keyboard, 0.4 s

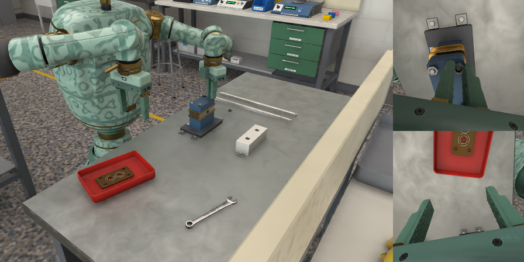R -179 417 808, 0 100 0, -83 0 56, 74. L 57 499 1103, -1 100 0, 54 0 -84, 12. Base. Camera 629, 0 51 86, 100 0 0

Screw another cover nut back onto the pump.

L> d1 f3 q26 z13
